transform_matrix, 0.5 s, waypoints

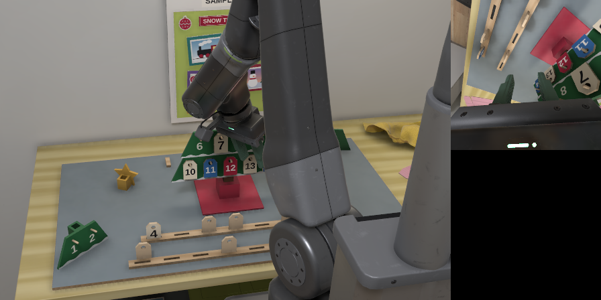R 458 6 173, 12 -32 -94, 82 57 -9, 42. Base. Camera -545 274 838, 83 -17 -53, -19 -98 1
matrix: -0.565 0.816 0.121 0.458 0.755 0.570 -0.324 0.006 -0.334 -0.092 -0.938 0.173; gripper: 0.042
base: 0.000 0.000 0.000

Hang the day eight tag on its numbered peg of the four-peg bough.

matrix: 0.247 0.957 -0.153 0.423 0.904 -0.284 -0.319 -0.046 -0.349 -0.060 -0.935 0.141
